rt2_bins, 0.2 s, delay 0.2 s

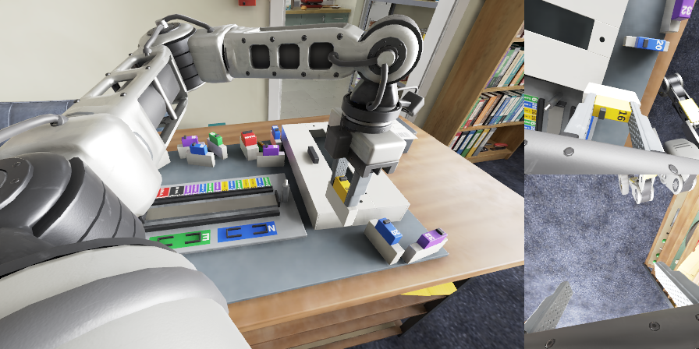R 298 -358 300, 0 0 -100, 0 100 0, 110. L 386 185 143, 0 0 -100, -48 -88 0, 42. Base. Head 49 40. Camera 96 64 410, 51 58 -64, 75 -66 0

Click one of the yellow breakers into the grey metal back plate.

0 128 128 128 128 128 128 0 115 162 129 128 129 125 189 128 128 128 128 128
